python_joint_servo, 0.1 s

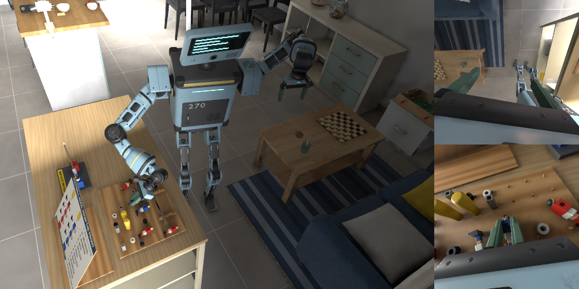R joints 64 51 -79 94 26 -101 -52, 454 -455 32, 11 -72 -69, -99 -17 1, 17. L joints 14 132 25 105 137 -97 28, 334 367 513, 0 0 -100, 0 -100 0, 110. Torso joints 489. Base. Camera 1423 -359 1403, -67 23 -71, 25 97 8
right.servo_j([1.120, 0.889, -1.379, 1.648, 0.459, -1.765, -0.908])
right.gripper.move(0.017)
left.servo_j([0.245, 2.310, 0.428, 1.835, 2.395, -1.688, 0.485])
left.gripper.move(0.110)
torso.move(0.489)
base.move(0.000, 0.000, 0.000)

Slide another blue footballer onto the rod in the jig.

right.servo_j([1.137, 0.930, -1.374, 1.719, 0.460, -1.792, -0.930])
right.gripper.move(0.000)
left.servo_j([0.246, 2.309, 0.428, 1.836, 2.396, -1.688, 0.486])
